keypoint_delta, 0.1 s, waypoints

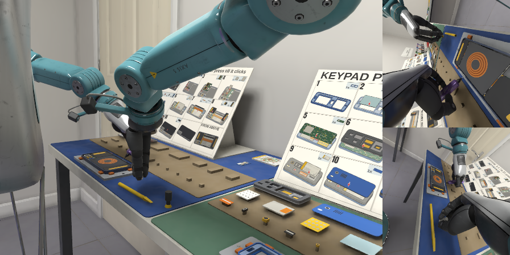R -95 206 581, 0 100 0, -6 0 100, 1, tips 16 39 124, 25 55 125, 6 55 125. L -131 214 802, 42 82 38, -68 0 73, 8, tips 18 -30 107, 18 -62 108, 6 -45 63. Base. Camera 252, 1 19 98, 100 -4 0

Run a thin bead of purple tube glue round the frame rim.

R501500500499500504500500495t500505499i499497499m500496498 L496500505504500494493500506t500494498i502508496m500500500 B500500500
